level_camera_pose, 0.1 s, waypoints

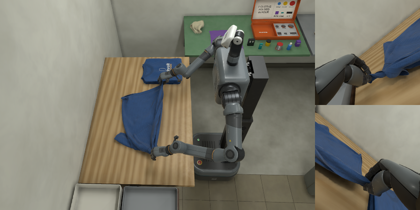R -39 1656 1392, -26 97 1, -97 -26 2, 2, tips 14 38 123, 24 56 125, 6 57 126, -13 49 121. L -87 1646 754, -25 97 0, 97 25 -2, 0, tips 19 -48 122, 25 -63 123, 6 -55 127, -13 -54 121. Base. Camera 1758, -4 81 58, 100 5 0
R490914598474597501403474502002t500500500i500500500m500500500r500500500 L478911439475597500597525498000t500500500i500500500m500500500r500500500 B500500500

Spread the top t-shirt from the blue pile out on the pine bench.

R495917598477597501403477502000t506529487i498484493m500487495r500499500 L483914438478598500598522498000t502476487i500508497m500514493 B500500499
